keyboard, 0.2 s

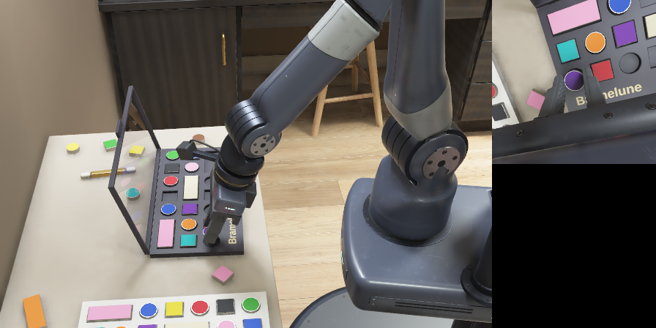R -67 740 717, -33 95 -1, -4 -1 100, 26. Base. Camera 781, -1 64 77, 100 1 0

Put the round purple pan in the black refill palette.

> d1 f3 s1 x5
